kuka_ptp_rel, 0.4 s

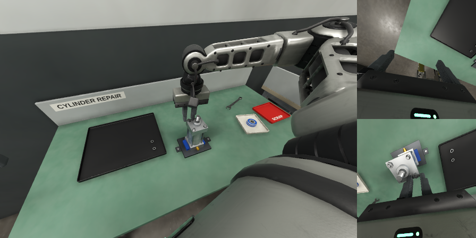R joints 112 65 -113 123 -84 82 77, 363 -257 159, 0 0 -100, 36 93 0, 20. L joints -31 133 36 112 123 -74 42, 395 257 253, 0 0 -100, 0 -100 0, 110. Torso joints 452. Base. Head -33 45. Camera 108 -44 478, 59 -39 -71, -54 -84 0

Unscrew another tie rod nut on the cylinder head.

R: PTP_REL {A1 0.35, A2 -0.45, A3 -0.41, A4 0.08, A5 0.16, A6 -0.28, A7 -20.19}
R: GRIP(0.0)
